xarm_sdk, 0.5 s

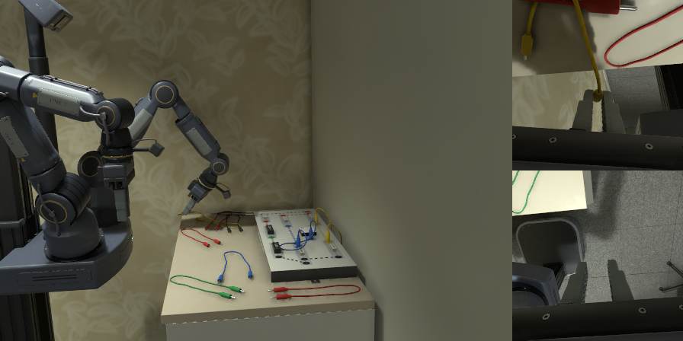R 248 -391 1066, 0 0 -100, 0 -100 0, 25. L 341 296 871, -58 18 -79, -28 -96 -1, 10. Base. Camera 463 -1474 1371, 8 98 -20, 100 -9 -3
right.set_servo_cartesian([247.8, -390.7, 1066.2, 179.9, -0.1, -0.1])
right.set_gripper_position(193)
left.set_servo_cartesian([341.4, 295.7, 871.3, -179.4, 37.4, -15.7])
left.set_gripper_position(81)
base.move(0.0, 0.0, 0.0)

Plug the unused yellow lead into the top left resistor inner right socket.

right.set_servo_cartesian([247.9, -390.9, 1065.8, 179.9, -0.1, -0.1])
left.set_servo_cartesian([351.7, 178.4, 884.0, -179.7, 27.6, 2.4])
left.set_gripper_position(0)
base.move(-0.1, 0.2, 0.0)
